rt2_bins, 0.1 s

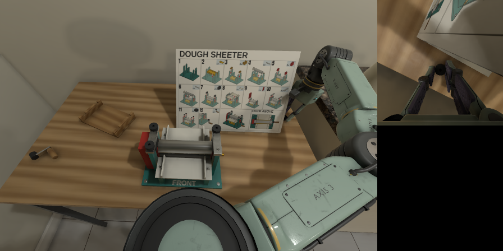R 701 -399 826, -8 14 -99, 89 46 0, 24. Base. Head 2 52. Camera 231 2 1339, 62 2 -79, 3 -100 0

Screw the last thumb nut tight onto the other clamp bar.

0 123 124 139 128 128 135 222 128 128 128 128 128
